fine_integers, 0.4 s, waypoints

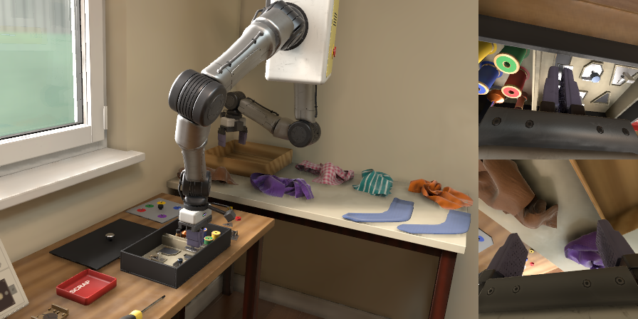R 290 -312 198, 0 0 -100, -62 -78 -1, 94. L 214 361 60, 0 0 -100, 21 98 0, 5. Base. Camera -171 1535 638, 22 -94 -26, -97 -24 6
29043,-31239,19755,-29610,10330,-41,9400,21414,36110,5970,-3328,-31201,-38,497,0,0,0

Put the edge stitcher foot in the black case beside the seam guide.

29081,-31243,19725,-29609,10328,-44,9400,21402,36102,5624,-3313,-31205,-60,0,7,3,1
